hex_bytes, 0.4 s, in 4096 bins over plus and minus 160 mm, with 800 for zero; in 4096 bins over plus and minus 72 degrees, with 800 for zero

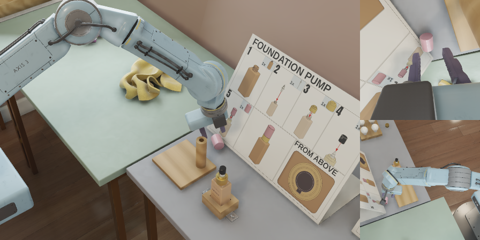R 96 926 955, 21 97 15, -94 24 -23, 40. Camera 1001, -1 68 73, 100 1 0

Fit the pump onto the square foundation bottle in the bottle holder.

7FD7FE85080280080872E
